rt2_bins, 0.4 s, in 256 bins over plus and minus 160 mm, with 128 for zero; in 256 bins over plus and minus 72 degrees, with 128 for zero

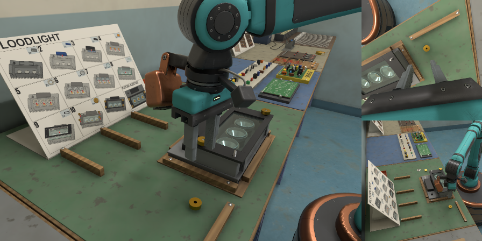R 352 619 125, 0 -1 -100, -8 100 -1, 44. Camera 86 911 388, 66 -59 -47, -65 -76 4

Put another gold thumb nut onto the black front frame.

0 120 137 103 128 127 210 153
